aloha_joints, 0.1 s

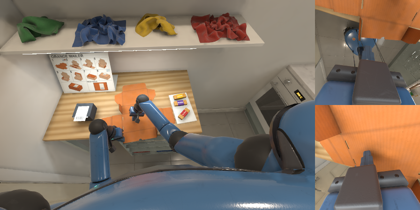R joints -24 22 66 20 -78 23, 522 69 26, 1 38 -93, -2 -92 -38, 0. L joints -3 -10 119 16 -108 6, 363 144 97, -1 -26 -97, -3 -97 26, 0. Torso joints 823. Base. Camera 97 -14 854, 51 -11 -85, -21 -98 0
[-0.049, -0.174, 2.079, 0.277, -1.891, 0.110, 0.00, -0.427, 0.377, 1.152, 0.356, -1.366, 0.408, 0.00, 0.823, 0.000, 0.000, 0.000]

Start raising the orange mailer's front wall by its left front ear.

[0.007, -0.230, 2.063, 0.273, -1.839, 0.037, 0.00, -0.443, 0.369, 1.166, 0.354, -1.366, 0.427, 0.00, 0.823, 0.000, 0.000, 0.000]
